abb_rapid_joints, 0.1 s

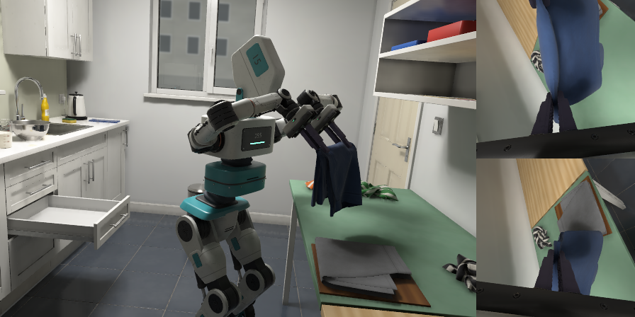R joints 116 32 -80 117 -110 96 -7, 509 -94 1129, 77 0 -64, -64 0 -77, 10. L joints 124 32 -89 117 75 -90 -5, 508 90 1129, 77 0 -64, -64 0 -77, 10. Torso joints 285. Base. Camera 1118 -1284 1353, -63 75 -20, 76 65 7
T_ROB_R: MoveAbsJ [116.2,31.7,-80.3,117.0,-109.6,96.1,-7.3], vmax, fine, tool0;
T_ROB_R: g_MoveTo 9.8;
T_ROB_L: MoveAbsJ [124.2,31.8,-88.9,116.8,74.6,-89.5,-5.2], vmax, fine, tool0;
T_ROB_L: g_MoveTo 9.8;
Set_torso [285.4];
Set_base [0.0,0.0,0.0];

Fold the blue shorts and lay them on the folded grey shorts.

T_ROB_R: MoveAbsJ [116.1,31.4,-80.5,116.7,-109.7,96.1,-7.3], vmax, fine, tool0;
T_ROB_R: g_MoveTo 5.1;
T_ROB_L: MoveAbsJ [124.0,32.0,-89.0,116.9,74.4,-89.2,-5.5], vmax, fine, tool0;
T_ROB_L: g_MoveTo 5.4;
Set_base [-38.1,1.7,-4.0];
